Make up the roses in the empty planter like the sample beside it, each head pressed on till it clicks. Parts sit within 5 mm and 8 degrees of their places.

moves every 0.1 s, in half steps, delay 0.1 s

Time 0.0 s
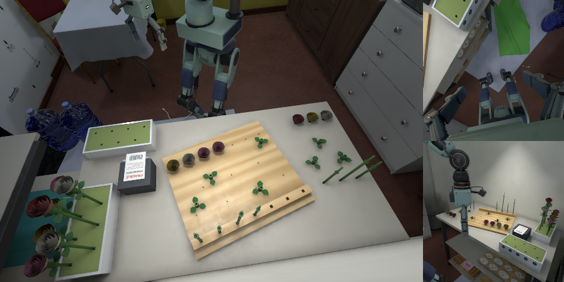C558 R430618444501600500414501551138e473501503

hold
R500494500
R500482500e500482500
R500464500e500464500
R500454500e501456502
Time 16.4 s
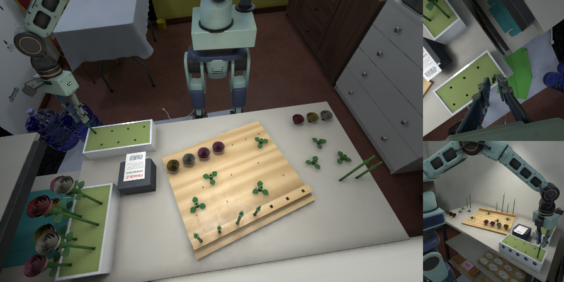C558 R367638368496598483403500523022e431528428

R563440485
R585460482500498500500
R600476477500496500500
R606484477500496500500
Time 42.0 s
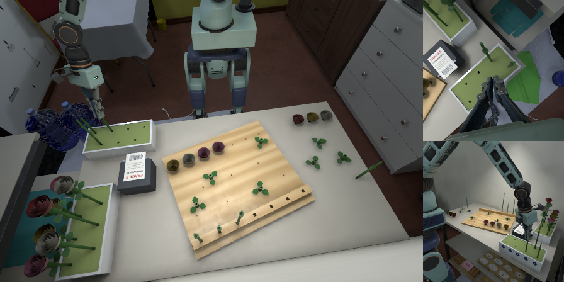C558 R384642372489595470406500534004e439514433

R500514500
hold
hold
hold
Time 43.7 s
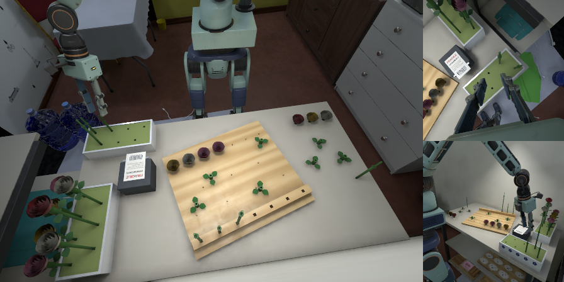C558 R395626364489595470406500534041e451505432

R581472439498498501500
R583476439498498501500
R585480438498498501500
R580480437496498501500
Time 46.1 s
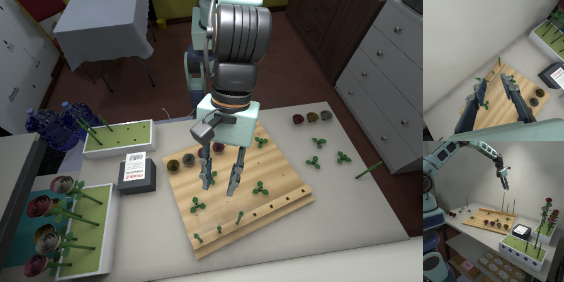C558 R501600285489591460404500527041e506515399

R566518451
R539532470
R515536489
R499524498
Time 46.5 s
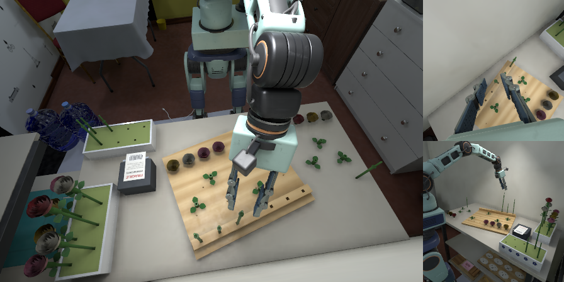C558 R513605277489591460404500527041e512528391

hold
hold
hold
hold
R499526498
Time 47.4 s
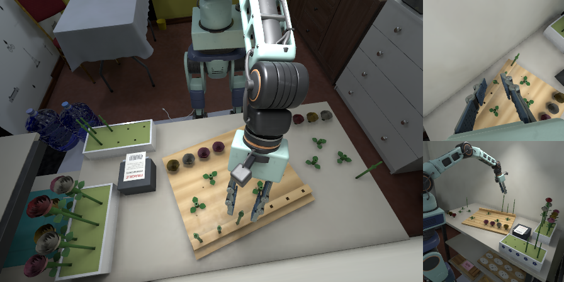C558 R513615276489591460404500527041e513531389

R500516500
hold
hold
hold
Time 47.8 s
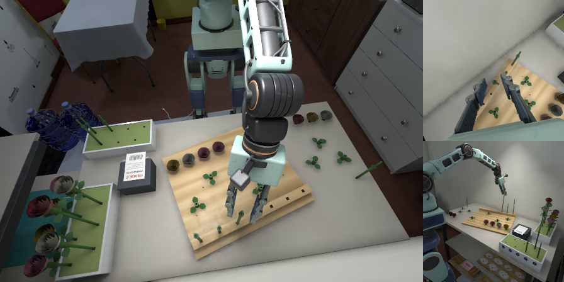C558 R513619276489591460404500527041e513532389

R500500500500500500460
hold
hold
hold
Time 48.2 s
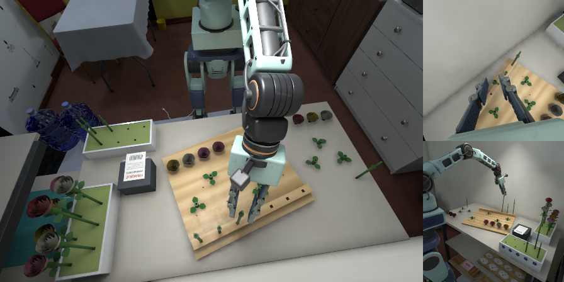C558 R513619276489591460404500527025e513532389

hold
hold
hold
hold
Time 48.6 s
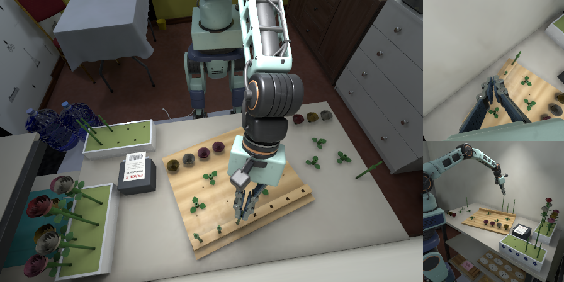C558 R513619276489591460404500527004e513532389

R500486500
R500464500
R494440506
R481424513
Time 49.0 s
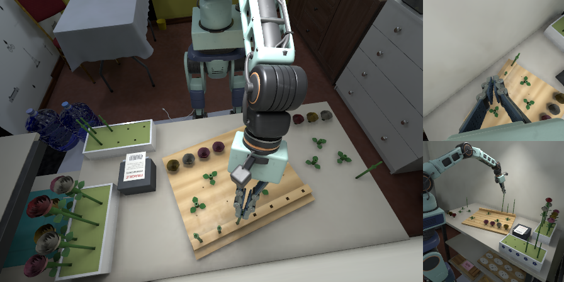C558 R513613276489591460404500526004e513531389

R459428529
R433450546
R417472555500502500500
R414482558500504500500
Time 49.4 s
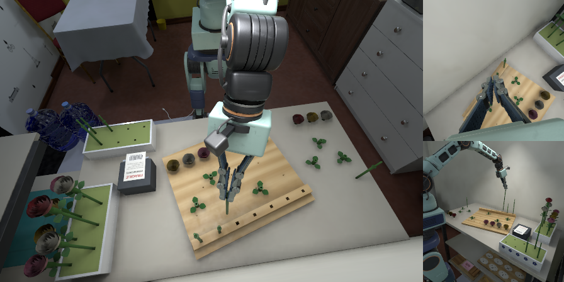C558 R499600286489590459404501527004e506516399

R415488560
R413490561501504502500
R412490559
R414492558500504500500
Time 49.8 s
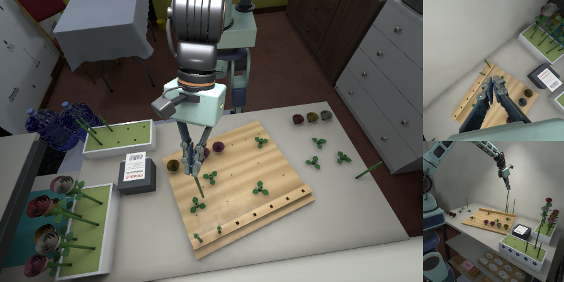C558 R483598297488590458404500529004e500507407

R415492560500504500500
R413492561498504501500
R413492561
R414492558501504502500
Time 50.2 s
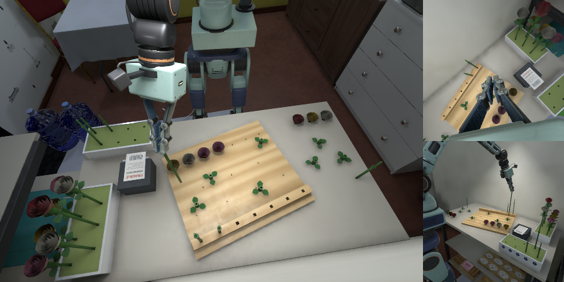C558 R464596310487589457405501531004e493499417

R410492560501504502500
R413492561500504500500
R411490562500504500500
R412492559500504500500
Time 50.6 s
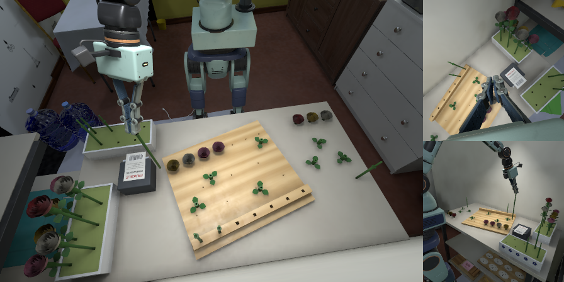C558 R444594323485589457406501534004e486495425

R412492559498504501500
R413492561
R413492561501504502500
R413494561501504502500
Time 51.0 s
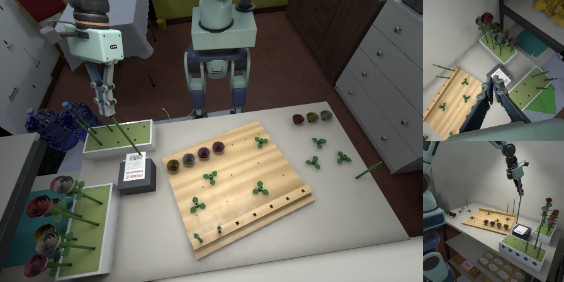C558 R425592337483589456407500536004e479493433

R415496560
R413498561498502501500
R418508557498504501500
R426524550
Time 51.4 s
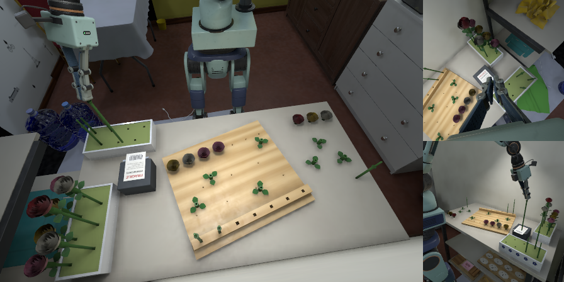C558 R406592350482588456408500538004e473493438

R448536534
R474542517
R494532506
hold
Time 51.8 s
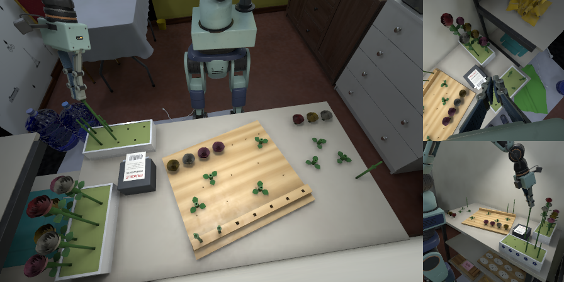C558 R397600356482588456408500539004e465495438

R500502500
hold
hold
R492516509
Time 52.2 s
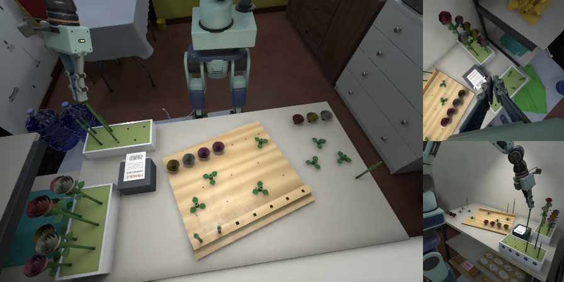C558 R397600356481588456408500539004e465495438

R485530518
R485530513
R495522504
R500518500
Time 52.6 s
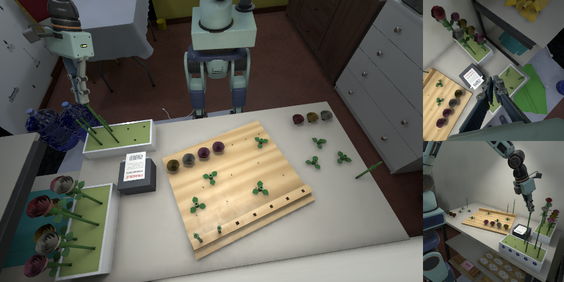C558 R394606358481588456408500539004e462497438

R502516499
R500510500
hold
hold
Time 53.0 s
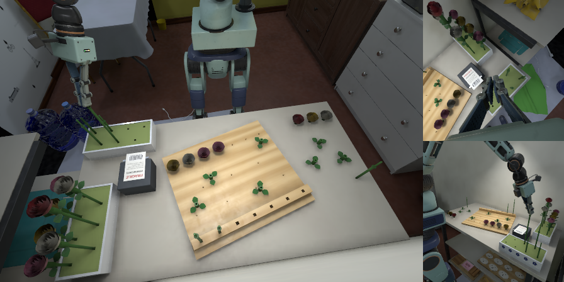C558 R394608358481588456408500539004e461498437

hold
R502514499
R501528497
R499532496
R499528496502500499500
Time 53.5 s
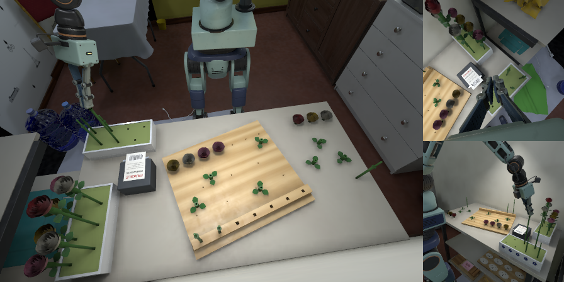C558 R394612358481588457408500539004e459499436

R499522498
R499514498
hold
hold
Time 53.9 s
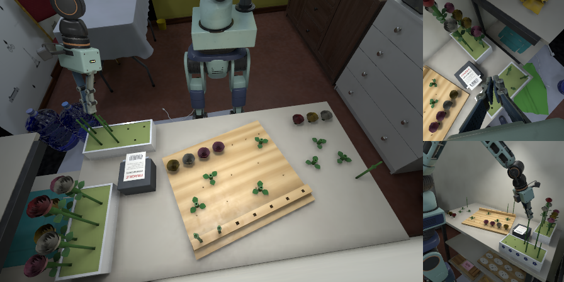C558 R394616357482588457408500539004e457501434

hold
R500500500500500500514
hold
hold
hold
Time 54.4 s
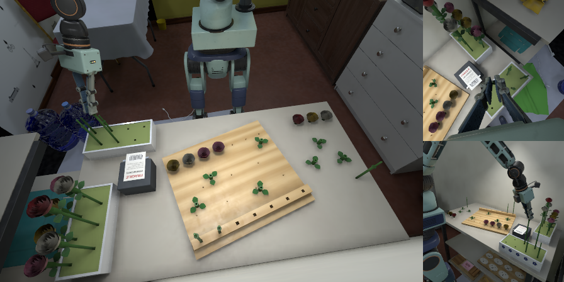C558 R394616358482588457408500539016e457501434

R500486500
R500460500
R512440492500500500510
R532436477
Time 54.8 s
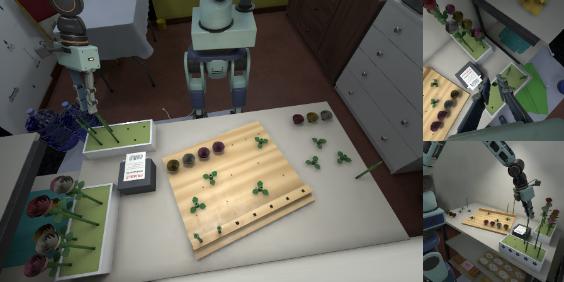C558 R394611357481588457408500539020e461498436

R553452457
R571480440
R582504430502500499500
R584516430502498499500
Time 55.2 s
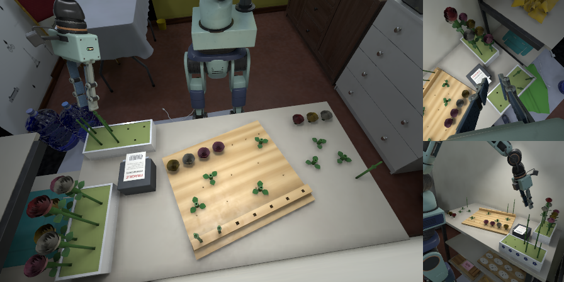C558 R405603349482588457408500539030e468496434

R584520430
R583520432500498500500
R585520432
R584520430502498499500
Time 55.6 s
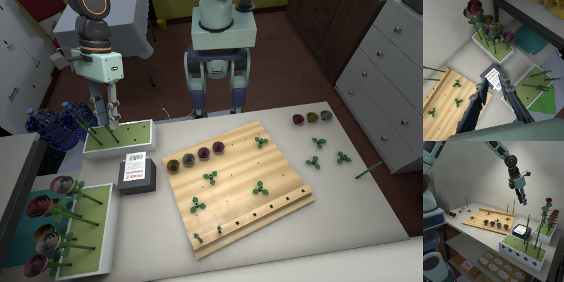C558 R423607334483589458407500538030e476497425

R586520429
R583520432
R583520434500498500500
R583520432
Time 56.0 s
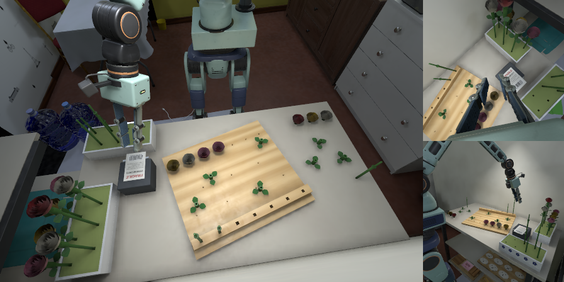C558 R444612317483590459407500537030e487504412

R583522432
R587522431499498498500
R583520432501498497500
R581520433
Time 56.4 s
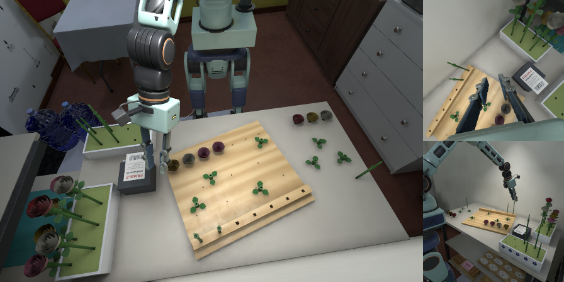C558 R463616302484590460407500536030e496512402

R585522432500498500500
R585522432500498500500
R583524432
R581528433
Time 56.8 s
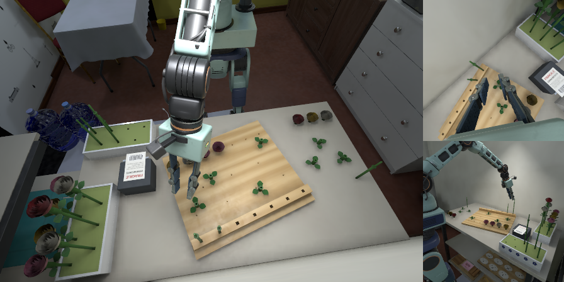C558 R479620289485591461406500535030e503521395

R576534439
R568544445499498498500
R546550461
R521550480
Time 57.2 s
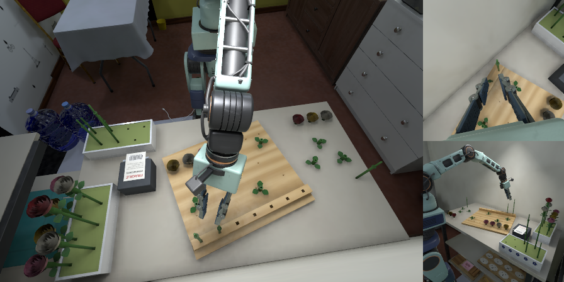C558 R495628275486591461406500535030e510538386

R508536493
hold
R500502500
hold
